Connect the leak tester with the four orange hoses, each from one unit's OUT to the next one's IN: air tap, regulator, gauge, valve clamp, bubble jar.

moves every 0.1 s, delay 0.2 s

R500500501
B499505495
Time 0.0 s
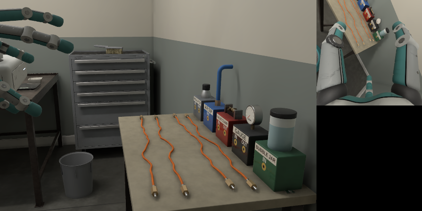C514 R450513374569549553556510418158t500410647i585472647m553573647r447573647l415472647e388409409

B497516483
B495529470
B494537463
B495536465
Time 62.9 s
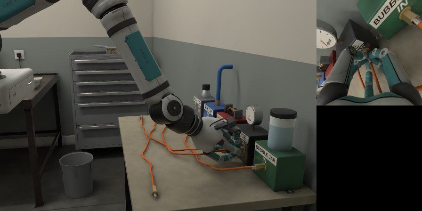C514 R556582449579555528441580510007t500488641i510496643m507508642r493509642l488496643e450464441

R516494502
R516495502
R516494502
R518494502
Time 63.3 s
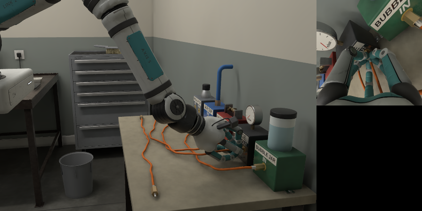C514 R557582449579555528441580511007t500489640i511496643m507508643r493510643l488497643e450464441

R501501500500500500500
hold
hold
hold
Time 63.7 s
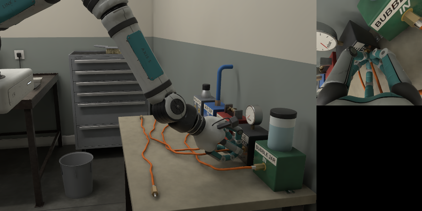C514 R557582449579555528440580511007t500489640i511496643m508508643r493509643l488497643e450464441

hold
hold
R501500500t500519485l535511466
Rt500512492i474509478m483478478r517478478l526508478
R500499500t500497501i495502495m496497495r503496495l505502495
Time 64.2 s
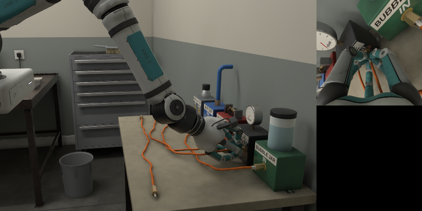C514 R557582449579555528441580511007t500489640i511496643m508508643r493509643l488496643e450464441

R499498500t500486506i513496503m507512503r493511503l488496503
R498497499t500484506i516496503m509515504r491514504l485496504
R495496498t500485506i517495504m509516505r490514505l484495505
R488491497t500495501i508498502m505507502r495507502l493498502
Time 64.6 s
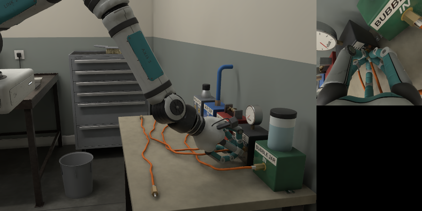C514 R557582449579555528441580511019t500481644i516495644m510513643r490513643l484495643e450464441

R482484496501501501500t500498501i502499501m501501501r499501501
R477478498505506504500t500501500i499500500r501499500l501500500
R475475502509511507500t500501500m499499500
R476476510514516511500
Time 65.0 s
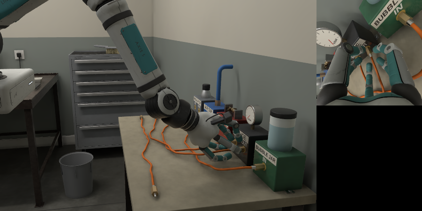C514 R551577447578556527440579513040t500472647i527491647m517523647r483523647l473491647e447459441

R479481518517520513500
R482488522518522514500
R484493524518522513500
R487495523518523513500
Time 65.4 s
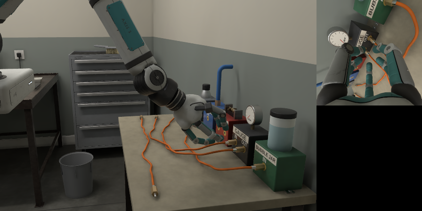C514 R542568452574564520435562544039t500472647i527491647m516522647r484522647l474491647e438446445

R488496523518524512500
R489497522517524512500
R490498522517525511500
R492498521516526510500
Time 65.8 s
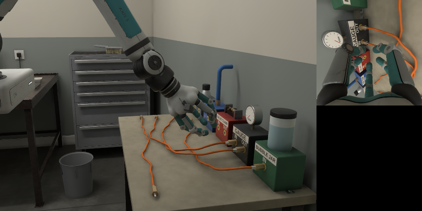C514 R536567462567573513448533578039t500472647i527491647m516522647r484522647l474491647e433440453

R491500521516526510500
R492500520515527510500
R492499520514527509500
R493499520514528508500
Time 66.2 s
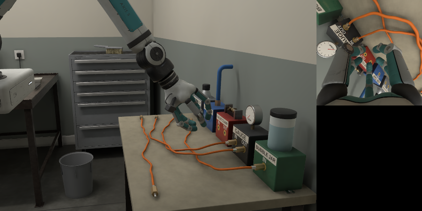C514 R532567471558581507480506598039t500472647i527491647m516522647r484522647l474491647e430438459

R493500520513529508500
R494500519513529508500
R494499519513529508500
R494499518512529507500
